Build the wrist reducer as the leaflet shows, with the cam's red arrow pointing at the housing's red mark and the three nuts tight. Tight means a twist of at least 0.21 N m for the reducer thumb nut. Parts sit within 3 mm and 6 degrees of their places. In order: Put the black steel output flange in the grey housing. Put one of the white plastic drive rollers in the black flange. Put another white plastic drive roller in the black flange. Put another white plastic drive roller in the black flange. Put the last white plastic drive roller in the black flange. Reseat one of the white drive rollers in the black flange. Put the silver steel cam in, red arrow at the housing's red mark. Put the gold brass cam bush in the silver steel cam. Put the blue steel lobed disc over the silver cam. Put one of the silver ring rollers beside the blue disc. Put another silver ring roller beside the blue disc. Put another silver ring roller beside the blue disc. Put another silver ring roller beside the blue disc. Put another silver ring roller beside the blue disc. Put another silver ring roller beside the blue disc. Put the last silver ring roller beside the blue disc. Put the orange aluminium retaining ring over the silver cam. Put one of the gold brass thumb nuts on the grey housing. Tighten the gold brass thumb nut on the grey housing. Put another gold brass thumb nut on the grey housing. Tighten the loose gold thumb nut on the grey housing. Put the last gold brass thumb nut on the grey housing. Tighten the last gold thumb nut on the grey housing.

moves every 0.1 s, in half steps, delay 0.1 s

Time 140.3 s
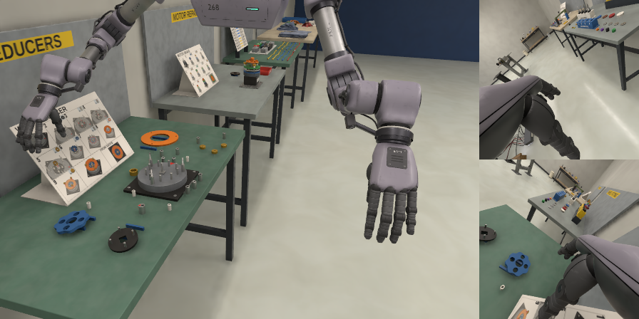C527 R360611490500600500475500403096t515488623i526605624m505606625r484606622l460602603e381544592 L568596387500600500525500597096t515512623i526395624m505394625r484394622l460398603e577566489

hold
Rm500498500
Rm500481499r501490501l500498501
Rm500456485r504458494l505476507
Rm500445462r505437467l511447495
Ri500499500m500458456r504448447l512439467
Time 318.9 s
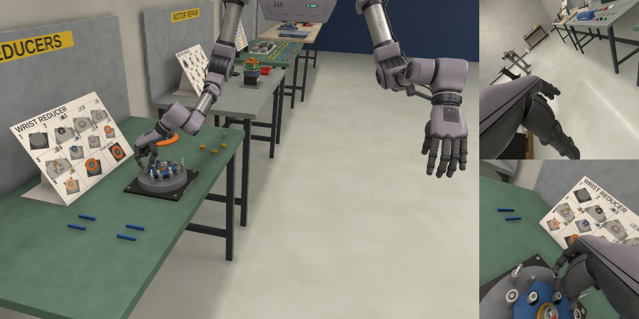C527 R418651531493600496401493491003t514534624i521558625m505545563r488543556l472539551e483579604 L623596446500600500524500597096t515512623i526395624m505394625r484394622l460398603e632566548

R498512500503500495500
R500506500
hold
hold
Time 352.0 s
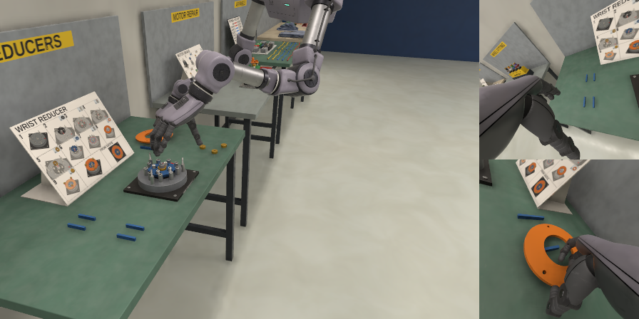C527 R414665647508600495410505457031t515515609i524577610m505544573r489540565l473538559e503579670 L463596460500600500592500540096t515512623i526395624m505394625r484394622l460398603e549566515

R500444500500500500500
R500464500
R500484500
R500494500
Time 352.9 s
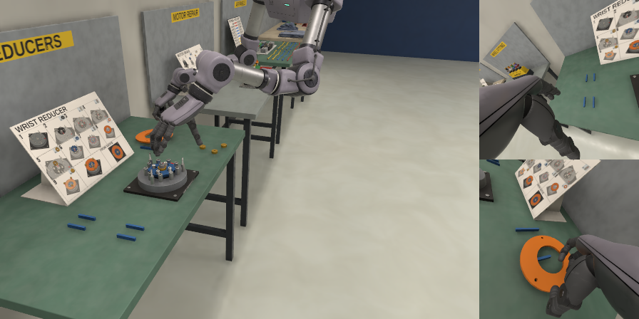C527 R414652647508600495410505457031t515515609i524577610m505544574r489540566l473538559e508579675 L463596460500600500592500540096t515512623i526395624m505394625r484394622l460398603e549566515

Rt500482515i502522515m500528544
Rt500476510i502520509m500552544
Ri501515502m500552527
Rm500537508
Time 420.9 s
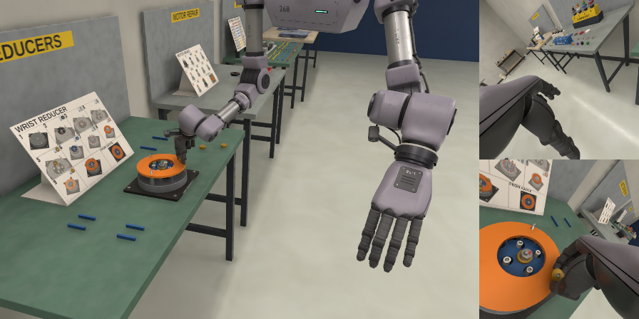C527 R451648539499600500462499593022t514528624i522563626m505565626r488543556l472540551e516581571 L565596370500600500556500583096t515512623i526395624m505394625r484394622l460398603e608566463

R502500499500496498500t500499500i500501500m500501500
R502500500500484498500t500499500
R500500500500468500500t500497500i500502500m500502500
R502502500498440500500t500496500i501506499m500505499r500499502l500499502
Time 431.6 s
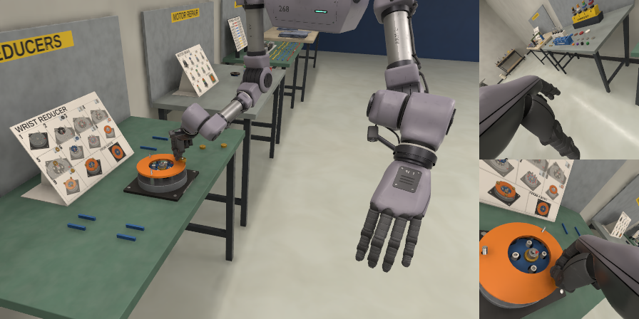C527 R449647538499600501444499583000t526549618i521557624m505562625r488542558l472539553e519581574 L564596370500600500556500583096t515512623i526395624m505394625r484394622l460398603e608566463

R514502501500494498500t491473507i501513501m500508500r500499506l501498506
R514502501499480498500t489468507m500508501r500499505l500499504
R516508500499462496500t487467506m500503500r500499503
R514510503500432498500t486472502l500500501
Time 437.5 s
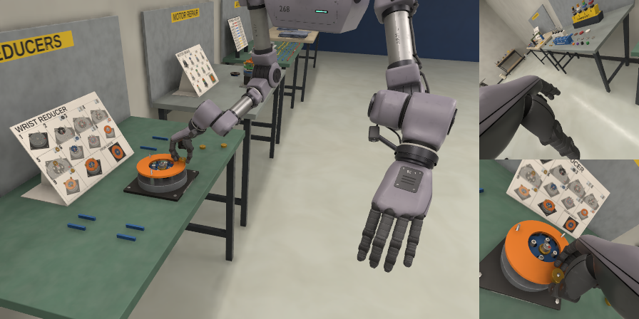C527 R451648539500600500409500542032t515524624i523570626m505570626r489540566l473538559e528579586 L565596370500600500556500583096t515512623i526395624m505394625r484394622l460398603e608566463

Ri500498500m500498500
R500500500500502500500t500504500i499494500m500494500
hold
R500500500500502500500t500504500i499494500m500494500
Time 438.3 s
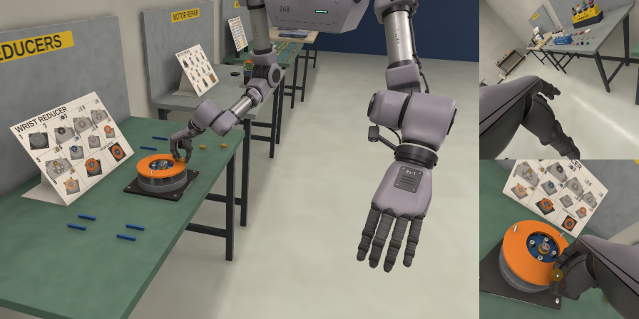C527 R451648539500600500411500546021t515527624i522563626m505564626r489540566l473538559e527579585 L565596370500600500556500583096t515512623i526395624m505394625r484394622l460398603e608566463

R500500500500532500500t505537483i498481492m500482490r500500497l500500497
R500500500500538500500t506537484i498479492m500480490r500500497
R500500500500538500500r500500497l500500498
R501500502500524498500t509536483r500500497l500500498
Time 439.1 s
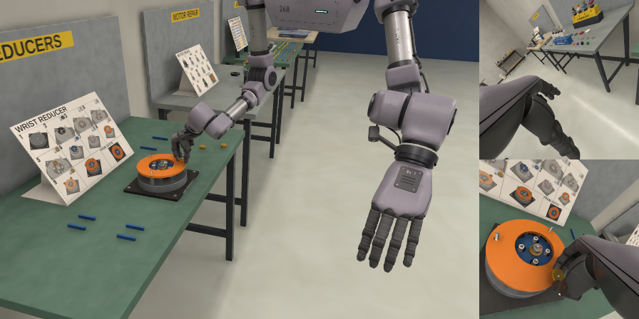C527 R451648539500600500429500571018t510530624i522562625m505562625r488541558l473538554e523581578 L565596370500600500556500583096t515512623i526395624m505394625r484394622l460398603e608566463

R502500500500518500500
R500500500500530500500t511537483m500483492r500501499l500501498
R499500498500524500500
hold
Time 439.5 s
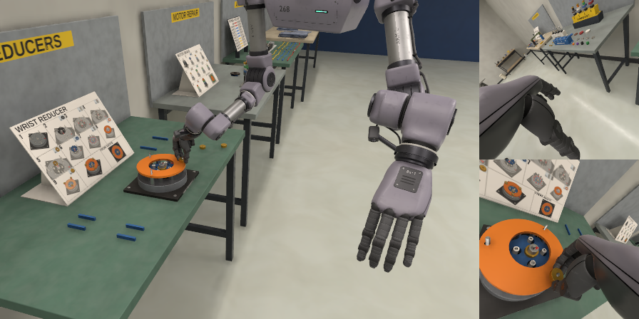C527 R451648539500600500441500581017t510530624i522562625m505561625r488542556l472539551e521581576 L565596370500600500556500583096t515512623i526395624m505394625r484394622l460398603e608566463

Rt513537483r500501499l500501499
hold
R499500498500504500500
R499500498500518500500t514537482i498479491
R498500500500532500500
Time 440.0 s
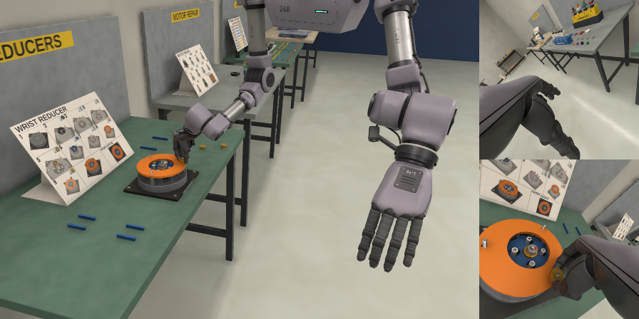C527 R451648539500600500443500582017t510530624i522562625m505561625r488543555l472540550e520581574 L565596370500600500556500583096t515512623i526395624m505394625r484394622l460398603e608566463

R499500498500524500500
Rt516537482
R499498498500504500500
hold
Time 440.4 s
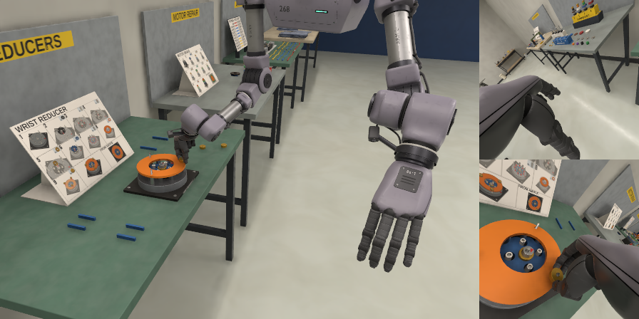C527 R451648539500600501454499589017t509530623i522562625m505561625r488543555l472540550e518581573 L565596370500600500556500583096t515512623i526395624m505394625r484394622l460398603e608566463

R497500497500506500500
R495500497500520500500
R493498496498532501500t516537482i498477491m500487494
R493498496500524502500
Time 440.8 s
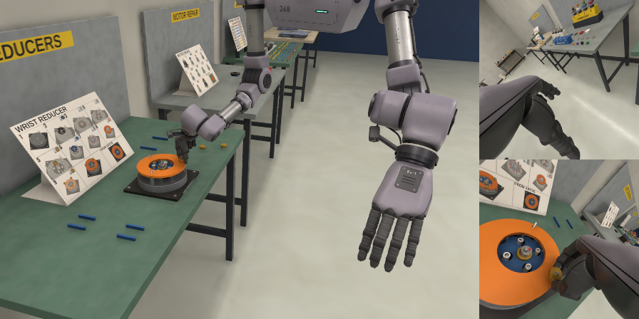C527 R452648539500600501462499593016t511531623i522564626m505558624r488543555l472540550e516581571 L565596370500600500556500583096t515512623i526395624m505394625r484394622l460398603e608566463

R491498496500510502500i498475490m500491495
R485498494t506534484i498478492m500491495
hold
Rt504526490i499483494m500493496
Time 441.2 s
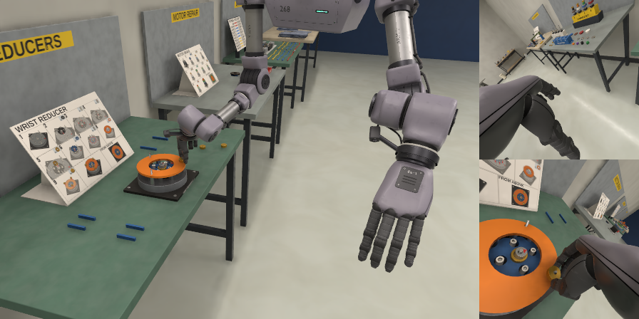C527 R453648539501600501469499595012t512533623i522564626m505554623r488543555l472540550e516581570 L565596370500600500556500583096t515512623i526395624m505394625r484394622l460398603e608566463

Rt504508498i500494499m500498499
Rt504498501i500501500m500501500
Rt504498501
Rt504498500i500501500m500501500
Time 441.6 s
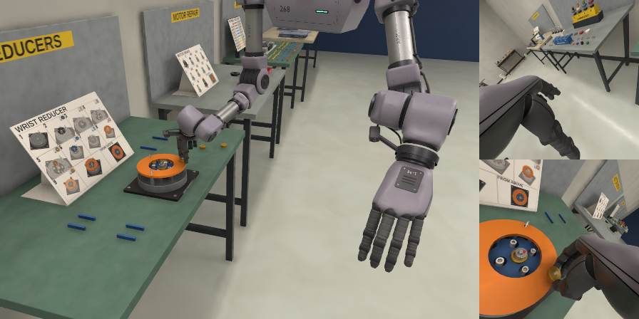C527 R452648540500600501470499595014t510531623i522565626m505555623r488543555l472540550e515581570 L565596370500600500556500583096t515512623i526395624m505394625r484394622l460398603e608566463

Ri500501500m500501500
Rt503499500i500503500m500502500
Rt504496500i501507500m500510500r500499503l500499503
Rt504492500i501510499m500515500r500499505l500499504
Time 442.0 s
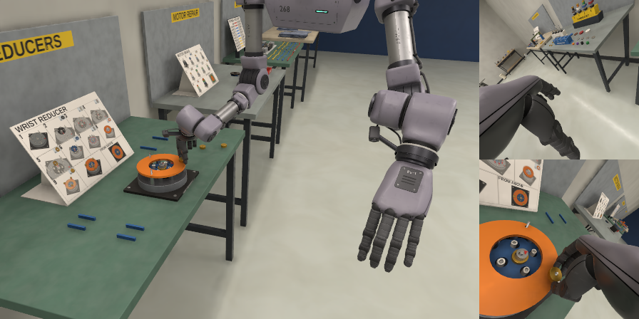C527 R452648539500600501470499595020t512527624i522566626m505558624r488543555l472540550e515581570 L565596370500600500556500583096t515512623i526395624m505394625r484394622l460398603e608566463

Rt504493500i501507499m500515500r500499506l500499505
Rt501497501i500501500m500509502r500499505l500499505
Rt499500501m500501502r500499505l500499504
Ri500497500m500497501r500499504l500499504
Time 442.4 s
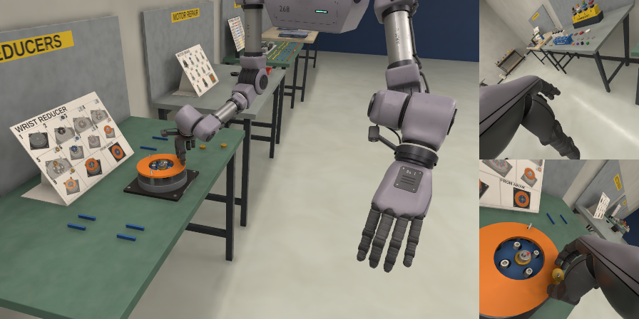C527 R451648539500600500470500595040t516520624i523575625m505575624r488541562l473539556e515581570 L565596370500600500556500583096t515512623i526395624m505394625r484394622l460398603e608566463

Rt499501500r500499503
R500496500i500499500
R501478504
R502460515500496500500
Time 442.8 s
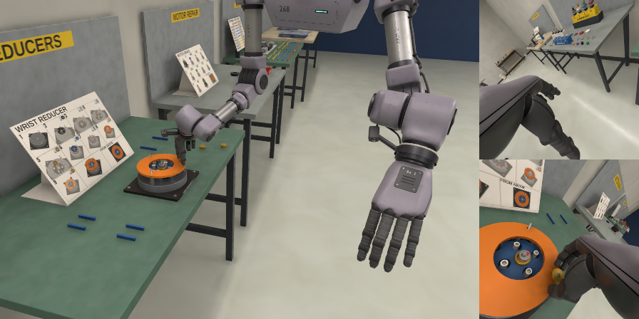C527 R451647539500600500469499595036t515521624i523572625m505572625r489540566l473538560e515581571 L565596370500600500556500583096t515512623i526395624m505394625r484394622l460398603e608566463

R509464546500482500500
R514478578500472500500
R516494593500468500500
R515506597500464500500
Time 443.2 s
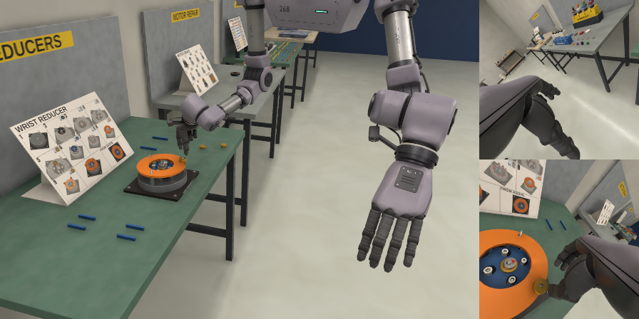C527 R453640551500600500456500590036t515521624i523572625m505572625r489540566l473538560e523580587 L565596370500600500556500583096t515512623i526395624m505394625r484394622l460398603e608566463

R518516595500464500500
R518518595500466500500
R516520593500466500500
R516524595500466500500
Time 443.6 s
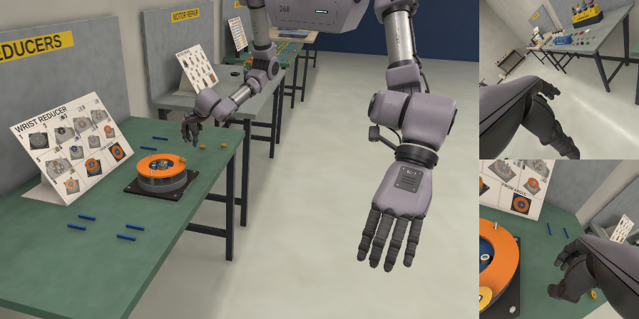C527 R456643569500600500436500577036t515521624i523572625m505572625r489540566l473538560e528574605 L565596370500600500556500583096t515512623i526395624m505394625r484394622l460398603e608566463

R516528595500466502500
R515530597500466502500
R517532597500466500500
R517534591500466500500
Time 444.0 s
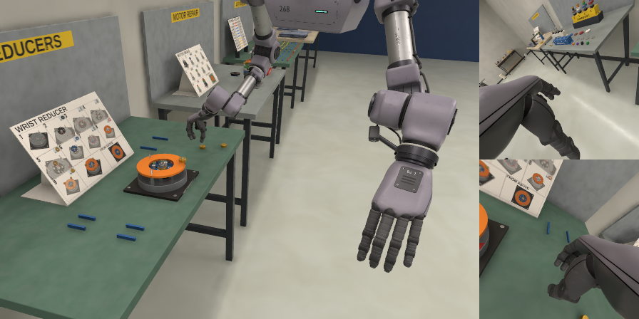C527 R460650592500600500416500555036t515521624i523572625m505572625r489540566l473538560e529558632 L565596370500600500556500583096t515512623i526395624m505394625r484394622l460398603e608566463

R515536582500470500500
R513536571500474500500
R507532545500484500500
R505526522498492500500
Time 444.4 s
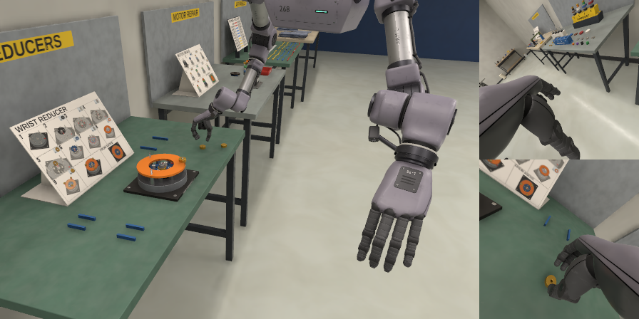C527 R463657609500600501407500536036t515521624i523572625m505572625r489540566l473538560e526551640 L565596370500600500556500583096t515512623i526395624m505394625r484394622l460398603e608566463

R500514506
hold
hold
hold
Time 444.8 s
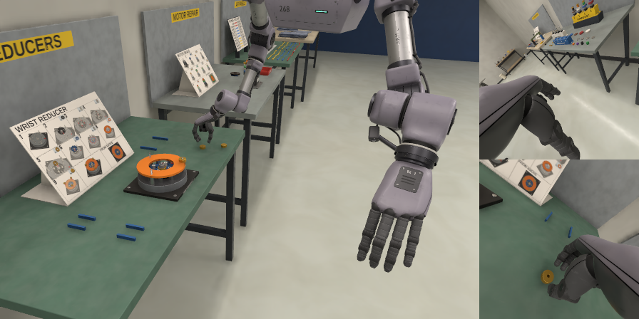C527 R463660611500600500406500534036t515521624i523572625m505572625r489540566l473538560e525551640 L565596370500600500556500583096t515512623i526395624m505394625r484394622l460398603e608566463

hold
hold
R498500500
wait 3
R498516493
R495532488
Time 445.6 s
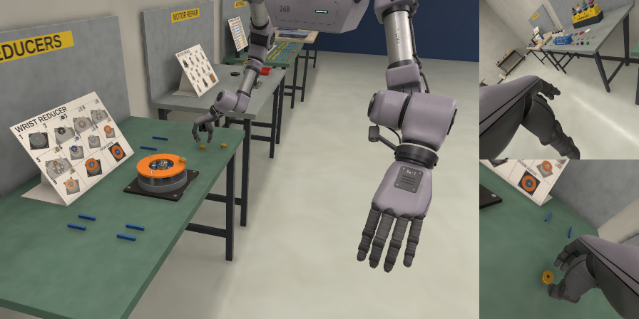C527 R463660611500600500406500534036t515521624i523572625m505572625r489540566l473538560e525552639 L565596370500600500556500583096t515512623i526395624m505394625r484394622l460398603e608566463

R495536488
R499528496
R500518500
R502506500502500500500
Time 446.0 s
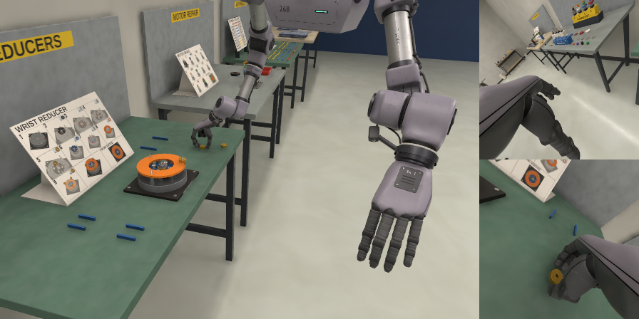C527 R462667609500600500406500534036t515521624i523572625m505572625r489540566l473538560e524557634 L565596370500600500556500583096t515512623i526395624m505394625r484394622l460398603e608566463

R500500500
hold
Rt500502500i500498500m500498500
Rt500505500i500495500m500495500
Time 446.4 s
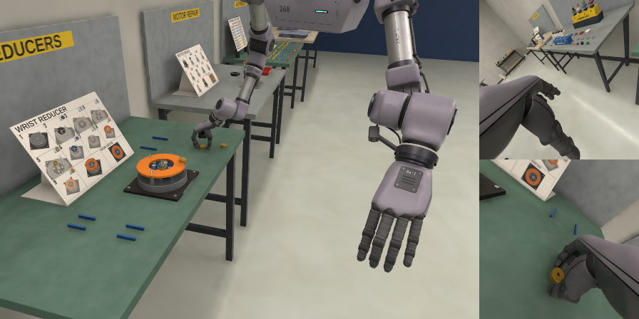C527 R462668609500600501406500534035t515521624i523572625m505571625r489540566l473538560e524557634 L565596370500600500556500583096t515512623i526395624m505394625r484394622l460398603e608566463

hold
Rt500505500i500495500m500495500
Rt500505500i500495500m500495500
Rt500505500i500495500m500495500
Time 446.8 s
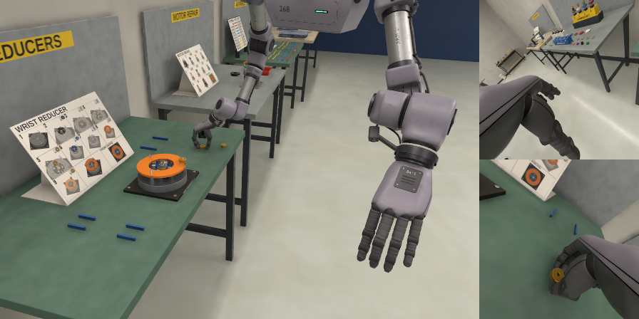C527 R462668609500600501406500534024t515527625i522565625m505565625r489540566l473538560e524557634 L565596370500600500556500583096t515512623i526395624m505394625r484394622l460398603e608566463

Rt500505500i499494500m500495500
Rt501503499i500499499m500499499
Rt501508498i500497499m500498499r500500499l500500499
Rt501510497i500497498m500497498r500500497l500500497
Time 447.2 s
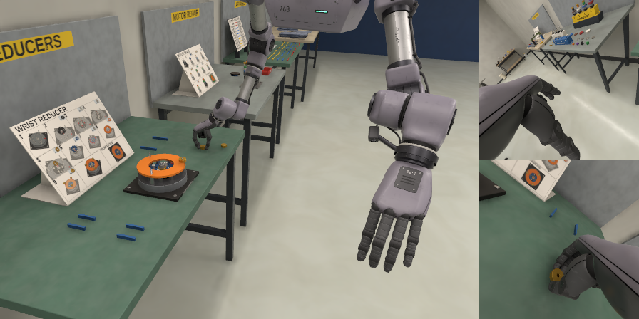C527 R462667609500600501406500534022t515527625i522564626m505564626r489540566l473538560e524557634 L565596370500600500556500583096t515512623i526395624m505394625r484394622l460398603e608566463

R499498498i500496499
R492482490500494500500i500495499m500495498r500500497
R483464475500486500500r500500497l500500498
R469458457500478500500l500500498
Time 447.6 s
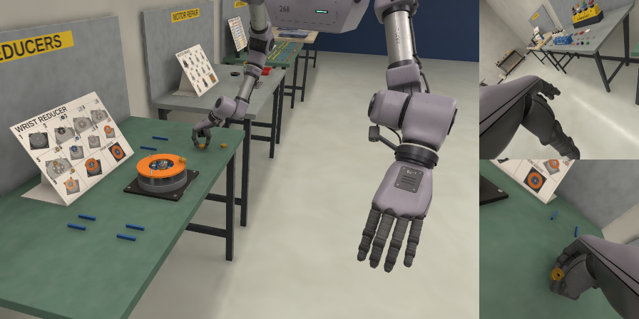C527 R460664606500600501404500529020t515528624i522564626m505564625r489540562l473538556e524556636 L565596370500600500556500583096t515512623i526395624m505394625r484394622l460398603e608566463

R459458442500470500500r500500497l500500498
R453460433500464502500t500506499i500496499m500496499r500501497l500500498
R453464431498464501500l500501498
R453468433498464500500r500501499
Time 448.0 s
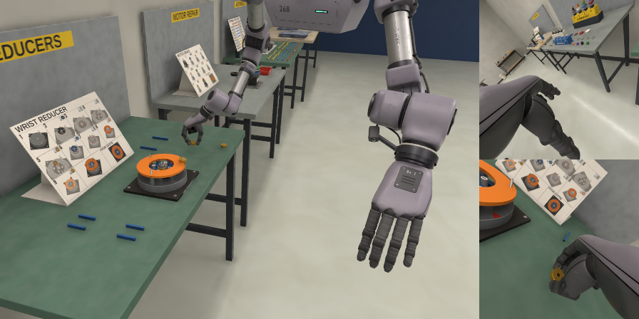C527 R451655593499600500400499505021t515528624i522563625m505564625r488541558l473538554e518555637 L565596370500600500556500583096t515512623i526395624m505394625r484394622l460398603e608566463

R453468433500464500500i500497499m500497499r500501500l500501499
R452468435500466500500
R453470433500466500500
R453472433500464500500
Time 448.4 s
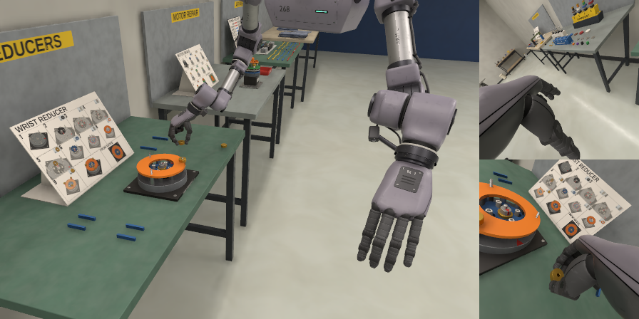C527 R440649578500600500402500478021t515528625i522563625m505564625r488542558l473539553e509557636 L565596370500600500556500583096t515512623i526395624m505394625r484394622l460398603e608566463

R453472433500464500500
R454474435500466500500t501508498
R453474433500464500500i500496499m500496499
R451476430500464500500t501509498r500500499
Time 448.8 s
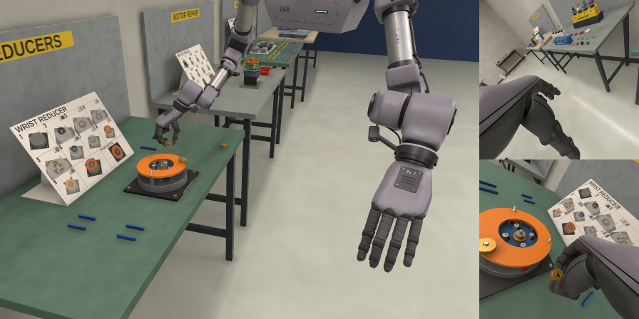C527 R430643563500600500412500453021t515528624i522563625m505564626r488542558l473539553e499560632 L565596370500600500556500583096t515512623i526395624m505394625r484394622l460398603e608566463

R453478433500464500500t501509498m500495498r500501498l500501499
R457484440500466500500
R462490447500470502500l500501498
R476502463500482502500
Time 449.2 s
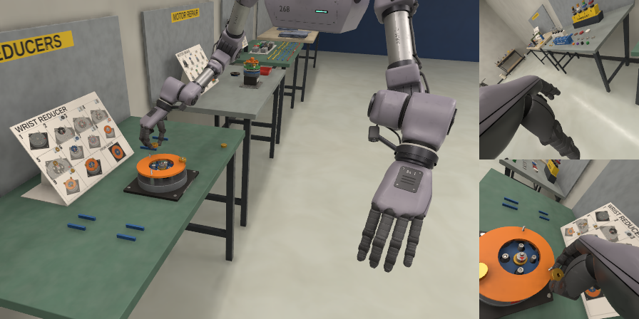C527 R421640550500600500427500432020t515528624i522563625m505564625r488543556l472540552e488564625 L565596370500600500556500583096t515512623i526395624m505394625r484394622l460398603e608566463

R488514481500490500500
R496512493
hold
hold
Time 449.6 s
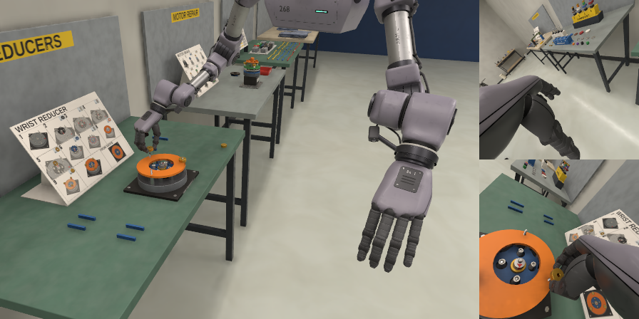C527 R419641547500600500430500429020t515528624i522563625m505564625r488543556l472540551e487566621 L565596370500600500556500583096t515512623i526395624m505394625r484394622l460398603e608566463

R500500500
hold
R498502500
R498506500
R500510500
R500514500
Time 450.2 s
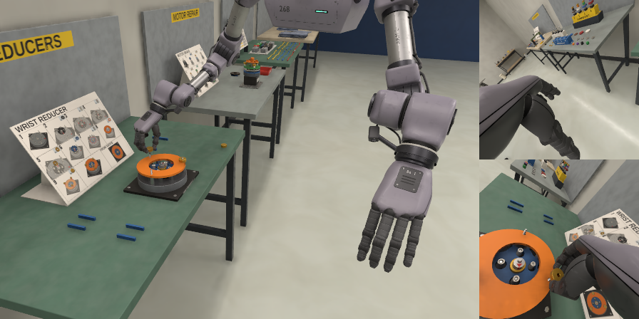C527 R419642547500600500430500429020t515528624i522563625m505564625r488543556l472540551e488566620 L565596370500600500556500583096t515512623i526395624m505394625r484394622l460398603e608566463

R500516502
R502518500
R502516500
R500512500
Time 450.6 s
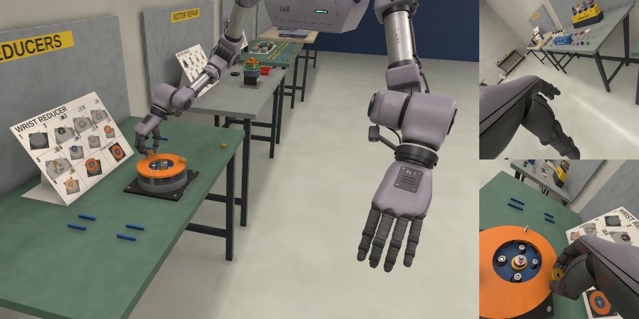C527 R419646547500600500430500429020t515528624i522563625m505564625r488543556l472540551e489567619 L565596370500600500556500583096t515512623i526395624m505394625r484394622l460398603e608566463

hold
hold
R500502502500522500500
R500502502500550500500
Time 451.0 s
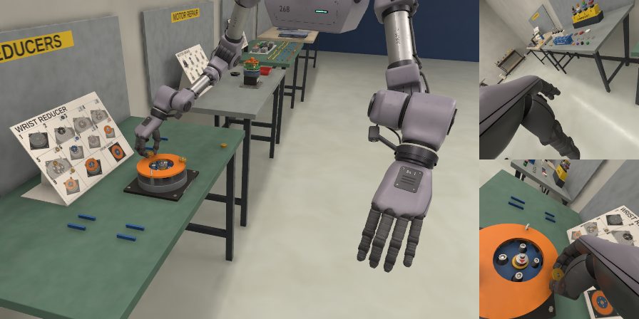C527 R419647547500600500428500430020t515528624i522563625m505564625r488543556l472540551e490569617 L565596370500600500556500583096t515512623i526395624m505394625r484394622l460398603e608566463

R500502500500576498500t499509498r500500499
R500502500500594498500
R500502500502604500500
R500502500501606502500
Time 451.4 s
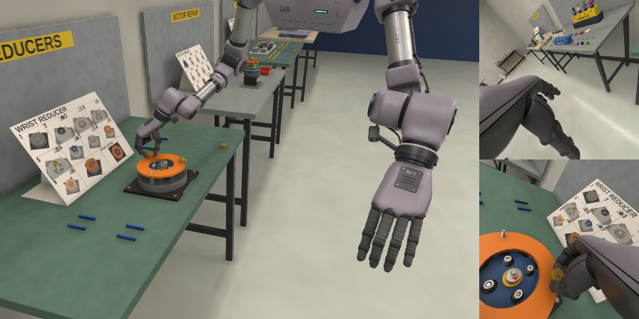C527 R419647547501600499401501483020t514528624i522563625m505564625r488543556l472540551e498576605 L565596370500600500556500583096t515512623i526395624m505394625r484394622l460398603e608566463

R500502500502606500500
R500500502502604500500
R500500500502604500500
R500502500502606499500
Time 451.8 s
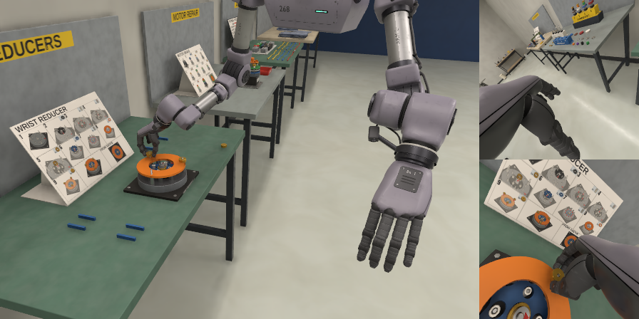C527 R418647547500600499418500558021t513528624i522563625m505564625r488543555l472540551e496580585 L565596370500600500556500583096t515512623i526395624m505394625r484394622l460398603e608566463

R500500500500606498500
R500500500500604498500t503509498
R500500500502604499500
R500500500502600499500
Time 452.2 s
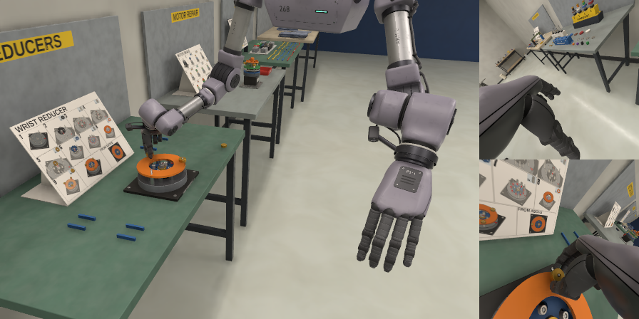C527 R418647547499600499484501599020t514528624i522563625m505564625r488543555l472540551e483578569 L565596370500600500556500583096t515512623i526395624m505394625r484394622l460398603e608566463

R500500500500586498500
R500500500500564498500
R500500498500536498500
hold
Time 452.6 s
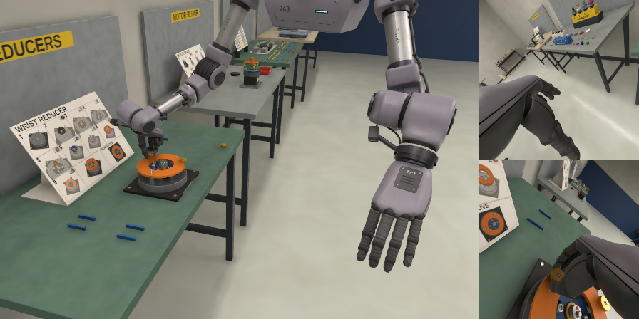C527 R418647547499600501539500592020t514528624i522563625m505564625r488543555l472540551e474573563 L565596370500600500556500583096t515512623i526395624m505394625r484394622l460398603e608566463

R500500500498502500500
hold
hold
R500500498500498500500t501507498i500497499m500496498
